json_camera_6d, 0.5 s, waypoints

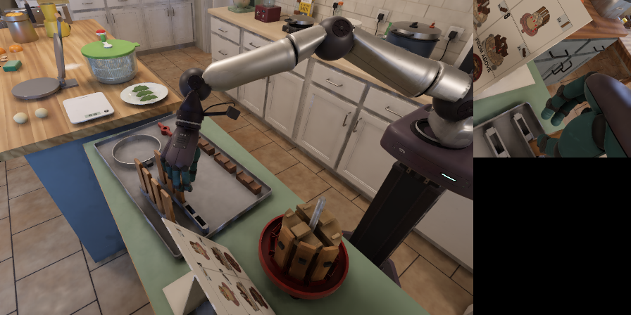R -119 62 651, -3 76 66, -29 62 -73, 17, tips 15 31 124, 23 63 125, 6 63 125, -10 40 66, -21 39 59. Base. Camera 1536, 4 -75 -66
{"arm": {"position": [-0.119, 0.062, 0.651], "rotation": [0.957, 0.208, -0.203, -0.290, 0.622, -0.728], "gripper": 0.017, "thumb": [0.015, 0.031, 0.124], "index": [0.023, 0.063, 0.125], "middle": [0.006, 0.063, 0.125], "ring": [-0.010, 0.040, 0.066], "little": [-0.021, 0.039, 0.059]}, "base": [0.000, 0.000, 0.000]}

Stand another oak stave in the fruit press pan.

{"arm": {"position": [-0.185, 0.075, 0.663], "rotation": [0.670, 0.509, -0.541, -0.741, 0.419, -0.524], "gripper": 0.017, "thumb": [0.015, 0.031, 0.124], "index": [0.023, 0.063, 0.125], "middle": [0.006, 0.062, 0.125], "ring": [-0.010, 0.040, 0.066], "little": [-0.021, 0.039, 0.060]}, "base": [0.000, 0.000, 0.000]}
